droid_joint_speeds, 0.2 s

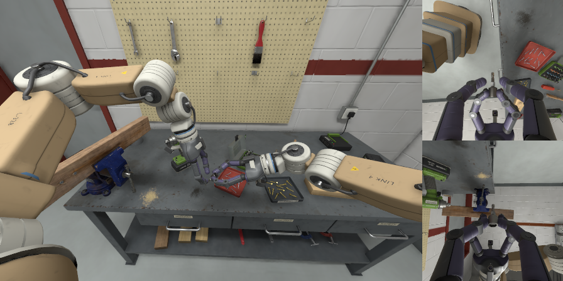R joints 97 -6 -126 58 19 45 10, 398 179 277, -30 86 -41, -95 -32 1, 11, tips 0 -13 145, 0 14 146. L joints 117 44 -100 113 -71 21 4, 387 209 273, 9 -30 -95, 94 33 -1, 23, tips 0 21 146, 0 -19 147. Torso joints 560. Camera 99 42 628, 74 38 -55, 45 -89 0

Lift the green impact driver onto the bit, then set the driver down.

[0.00, 0.00, 0.00, 0.00, 0.00, 0.00, 0.00, 1.00, 0.000, 0.000, 0.000, 0.000, 0.000, 0.000, 0.31, 0.17, -0.21, -0.12, -0.05, 0.18, -0.09, 0.67, 0.000, 0.069, 0.000, 0.000, -0.066, -0.001, -0.002]
